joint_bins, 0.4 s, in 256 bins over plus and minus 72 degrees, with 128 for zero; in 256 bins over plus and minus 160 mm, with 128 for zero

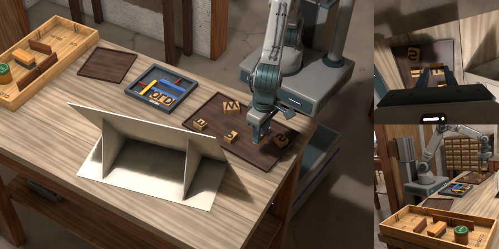R joints -22 26 3 92 -1 62 -66, 542 211 74, 0 0 -100, 100 1 0, 37. Torso joints 371. Camera 1512 743 1224, -54 -45 -71, -63 77 -2

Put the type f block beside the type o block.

134 121 112 134 134 130 174 62 128
